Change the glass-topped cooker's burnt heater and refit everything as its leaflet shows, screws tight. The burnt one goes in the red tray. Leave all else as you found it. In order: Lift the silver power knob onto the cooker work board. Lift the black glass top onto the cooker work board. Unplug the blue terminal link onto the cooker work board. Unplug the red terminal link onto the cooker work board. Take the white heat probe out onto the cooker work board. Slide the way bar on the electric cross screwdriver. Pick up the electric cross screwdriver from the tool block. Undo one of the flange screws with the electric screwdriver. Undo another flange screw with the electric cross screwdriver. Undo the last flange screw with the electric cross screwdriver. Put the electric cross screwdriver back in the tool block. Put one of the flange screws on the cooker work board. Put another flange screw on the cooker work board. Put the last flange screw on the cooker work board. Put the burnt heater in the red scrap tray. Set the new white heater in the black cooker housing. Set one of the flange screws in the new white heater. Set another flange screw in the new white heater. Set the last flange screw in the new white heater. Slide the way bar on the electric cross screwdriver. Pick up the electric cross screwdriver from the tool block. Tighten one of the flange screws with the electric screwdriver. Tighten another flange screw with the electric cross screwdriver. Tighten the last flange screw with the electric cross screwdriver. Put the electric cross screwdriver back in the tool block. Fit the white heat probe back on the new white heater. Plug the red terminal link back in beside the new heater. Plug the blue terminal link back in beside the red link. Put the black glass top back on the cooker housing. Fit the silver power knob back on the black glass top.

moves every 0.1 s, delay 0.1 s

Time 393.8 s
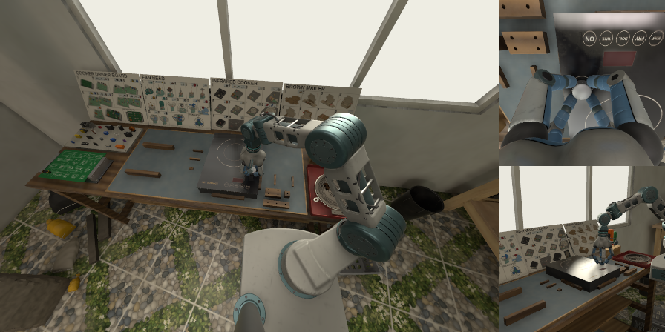C555 R503668361500600500439500579036t500472656i527500657m500527657r473500657e546568314 E503555

hold
R500498500
R500494500
R500490500
R500487500
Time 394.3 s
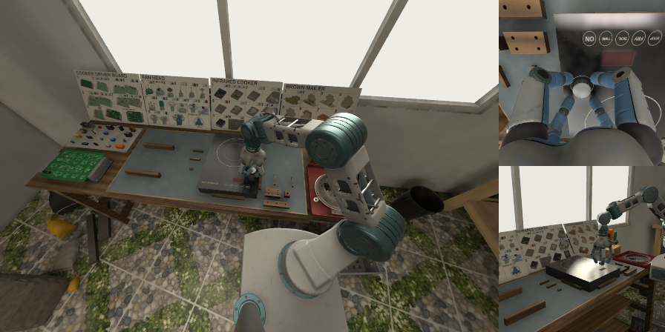C555 R503667361500600500439500579049t500466657i534500658m500534657r466500657e547568313 E503555

R501489500
R500494500
hold
R500500500
hold
